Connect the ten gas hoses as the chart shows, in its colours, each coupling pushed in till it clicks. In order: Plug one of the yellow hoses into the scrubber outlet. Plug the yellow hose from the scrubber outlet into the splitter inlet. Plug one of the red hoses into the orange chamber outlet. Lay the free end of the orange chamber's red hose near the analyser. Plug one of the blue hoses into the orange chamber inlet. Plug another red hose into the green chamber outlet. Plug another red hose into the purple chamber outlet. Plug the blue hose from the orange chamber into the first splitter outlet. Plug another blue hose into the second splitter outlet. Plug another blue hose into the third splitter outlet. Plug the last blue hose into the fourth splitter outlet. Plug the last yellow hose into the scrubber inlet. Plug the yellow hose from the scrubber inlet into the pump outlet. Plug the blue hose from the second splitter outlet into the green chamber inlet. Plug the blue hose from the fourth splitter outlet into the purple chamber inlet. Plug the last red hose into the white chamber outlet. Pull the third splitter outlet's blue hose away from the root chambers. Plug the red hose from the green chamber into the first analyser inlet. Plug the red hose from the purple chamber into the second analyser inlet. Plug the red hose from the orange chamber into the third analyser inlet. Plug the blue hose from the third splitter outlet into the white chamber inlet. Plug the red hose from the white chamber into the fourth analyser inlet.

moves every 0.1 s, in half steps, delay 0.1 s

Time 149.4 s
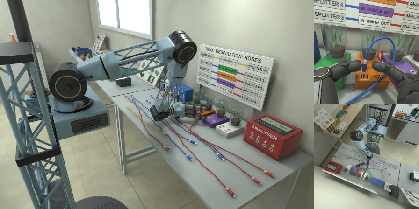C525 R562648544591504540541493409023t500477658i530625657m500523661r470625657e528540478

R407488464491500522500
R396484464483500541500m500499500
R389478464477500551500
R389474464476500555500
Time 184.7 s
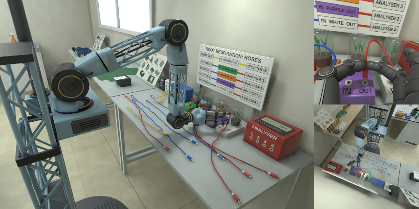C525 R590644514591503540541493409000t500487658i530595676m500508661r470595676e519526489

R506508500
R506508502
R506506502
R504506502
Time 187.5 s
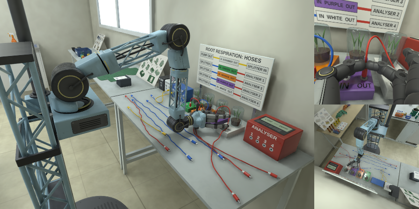C525 R591647512591503541541493409000t500486659i530594677m500508661r470594676e521530488

R491518494
R493520497t500514491m500480486
R494524498
R494524498
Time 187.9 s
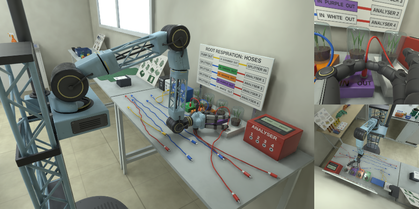C525 R590649512591502541541493409000t500486659i530594677m500508661r470595676e522532488

R495520496
R495520496
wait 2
R498510499
R500502500
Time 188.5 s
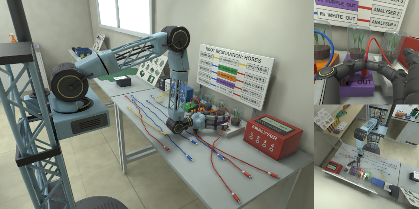C525 R590649512591502541541492409000t500486660i530594677m500508661r470594676e522532488

R500500500t500509493i500508496m500487490r500508496
Rt500499496i500519490m500501496r500520489
Rt500493499i500522487m500510499r500523486
Rt500491499i500516489m500512500r500526482
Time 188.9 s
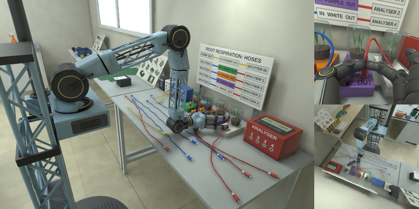C525 R590649512591503541541492409000t500486658i530608670m500509659r470605671e521531488

Ri500510492m500511501r500519485
Rt500496500i500509492m500505500r500516486
Rt500499500i500507494m500501500r500510491
hold
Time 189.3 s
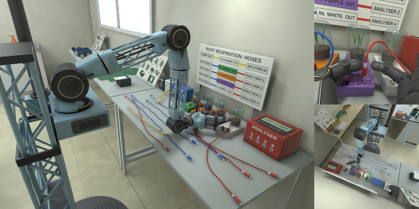C525 R590649512591504541541493409019t500478658i530622659m500520660r470628654e521531488

Rr500502498
hold
Rr500498502
Rr500497503
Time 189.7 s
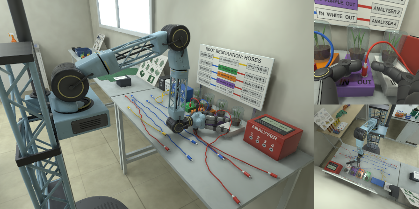C525 R590649512591504540541493409019t500478658i530625657m500520660r470631650e521531488

R496500498t500498500m500502500r500496504
R480498492r500496504
R457496483r500496504
R436492472499500502500r500497503e494492504
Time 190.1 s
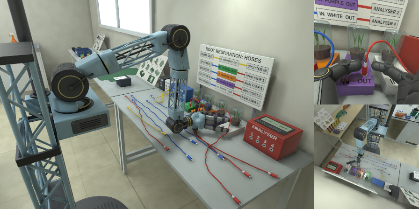C525 R587649511591504540541493409022t500477658i530625657m500521660r470627655e521530488

R420490468498500506500e489482511
R412488467492500519500e471446518
R410486468486500535500e454406507
R409484470481500542500e445384493
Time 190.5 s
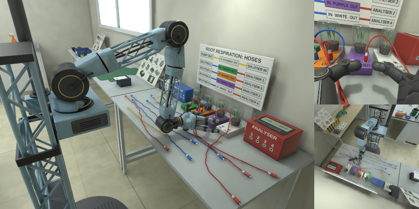C525 R570647504590515540541493409022t500476658i530625657m500522660r470625657e516519490

R412480471481500542500e440380482
R420480474482500540500e435380478
R437474479483500536500e430382471
R456466486484500534500e422384464
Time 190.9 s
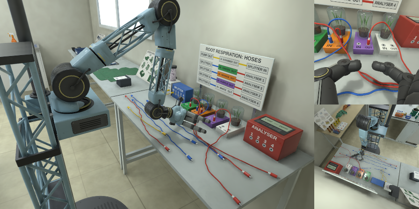C525 R552644498582544536543494410022t500476658i530625657m500522660r470625657e503496486

R468462489485500533500e418386458
R470460490485498531500e412394456
R475458492487498532500e409402452
R481454492486500533500e406408449
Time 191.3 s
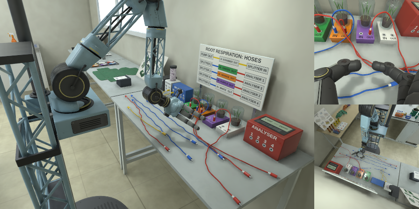C525 R545637496570564531545495411022t500476658i530625657m500522660r470625657e486474477

R483452493485500533500e409418448
R483452493485500531500
R487454495486500529500
R489458495487500527500
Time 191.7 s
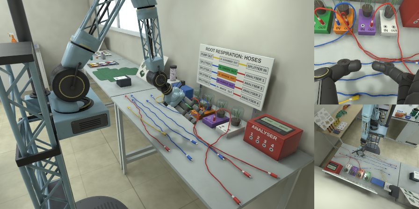C525 R540628494555580524545496411022t500476658i530625657m500522660r470625657e469460467

R493472497491500518500
hold
hold
hold
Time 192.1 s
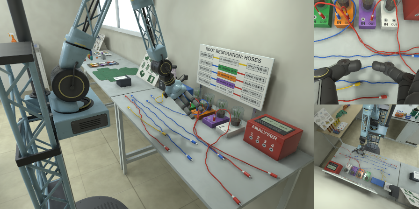C525 R539623494546586520545496411022t500476658i530625657m500522660r470625657e464457464

R494504521491480501500
R485508543483458500500
R480512559477446499500
R478512560475442498500
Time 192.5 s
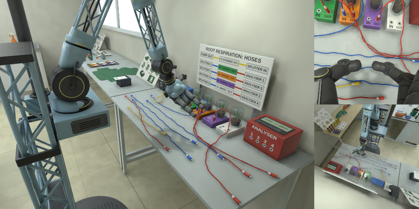C525 R537624499542588522562489422022t500476658i530625657m500522660r470625657e464458468

R477510562476440497500
R477512562476440497500
R477512562477440497500
R476512564477440497500
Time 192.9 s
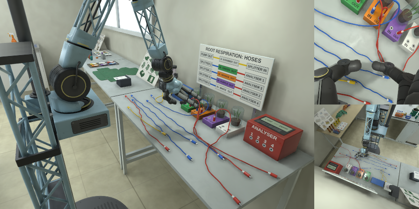C525 R532627513535591522588476460022t500476658i530625657m500522660r470625657e464460474

R477510562480440496500
R476512564480440496500
R476512564482440497500
R476512564482440497500
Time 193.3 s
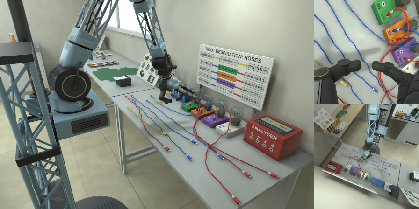C525 R527630526528594521595471506022t500476658i530625657m500522660r470625657e467462478

R477512562484440496500
R476514564484438496500e540522497
R476512564484438496500
R478512565486438497500
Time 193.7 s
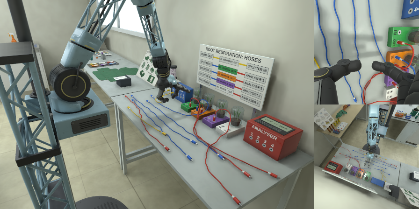C525 R521632540521596520581472551022t500476658i530625657m500522660r470625657e474467478

R476512566486438497500
R476514564486438497500
R476514564488438497500
R476512566490438498500
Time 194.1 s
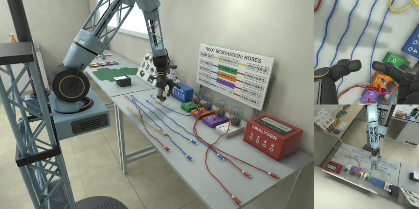C525 R516635553515597518548477585022t500476658i530625657m500522660r470625657e484474479

R476512566491438496500
R476514566491438496500e549548513
R476514566491438496500
R477514566493438497500
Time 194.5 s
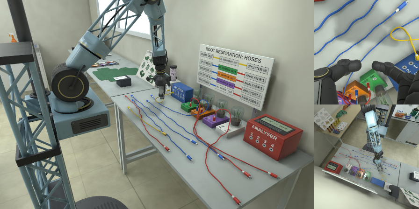C525 R511638567510598515504484599022t500476658i530625657m500522660r470625657e494484482

R475512567493436497500
R472512569493436497500
R475514567494436498500
R475514567494438498500e536566529
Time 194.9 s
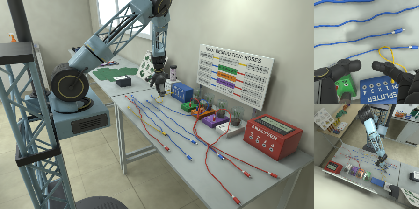C525 R505641582505599513458490590022t500476658i530625657m500522660r470625657e502496488

R475514567496438498500
R474514569496436498500
R474514569498436499500
R474514569498436499500
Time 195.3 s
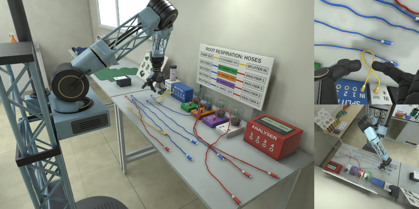C525 R500644596500599510421494561022t500476658i530625657m500522660r470625657e508510496

R474514569499436497500
R473514571501436498500e505568545
R471516570503436499500e504570545
R474516569503438499500e496566546
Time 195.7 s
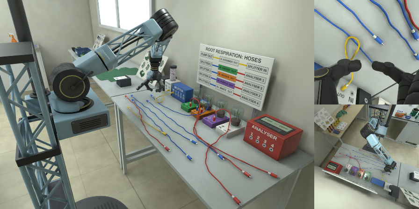C525 R494647611496600508402495518022t500476658i530625657m500522660r470625657e509525505

R475518567503440499500e490566550
R475522561502446501500
R487534538502468501500
R494540515
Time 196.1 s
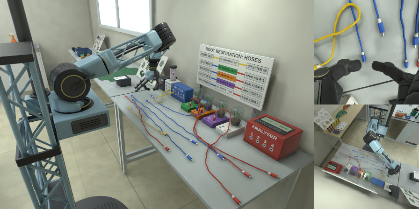C525 R489651625492599507403494476022t500476658i530625657m500522660r470625657e507538515

R499528502
hold
R500500500501500498500
hold
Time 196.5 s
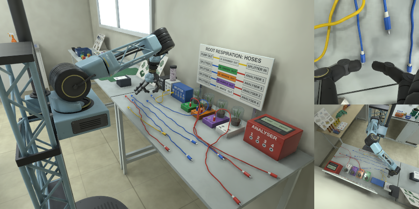C525 R489656626492599507403494475022t500476658i530625657m500522660r470625657e506540516

hold
R502502496500498500500
R504506495500496500500
R505510493500496500500
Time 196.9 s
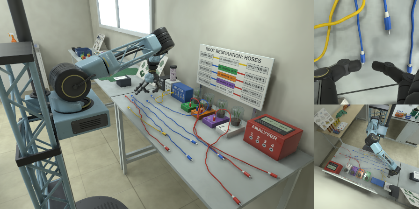C525 R489656625493599507404495474022t500476658i530625657m500522660r470625657e507540516

R504510495500494500500
R504508495500494500500
R504508495500496500500
R507508494500496500500
